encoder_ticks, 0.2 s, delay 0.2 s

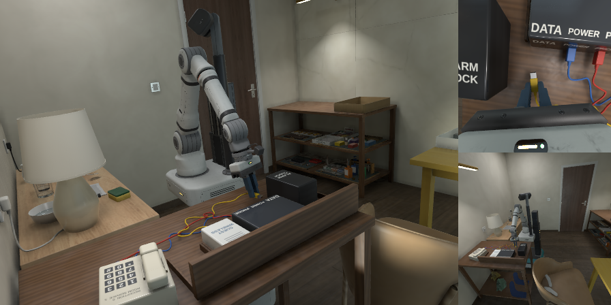R joints -89 23 115 9 29 -23, 53 519 49, -7 24 -97, 97 26 -1, 14. Torso joints 420. Base. Camera 594 1357 479, -47 -84 -27, -85 51 -11
1036,2308,3355,2149,2378,1782,14,420,0,0,2048

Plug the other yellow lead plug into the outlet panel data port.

1029,2365,3288,2086,2378,1960,0,420,0,0,2048
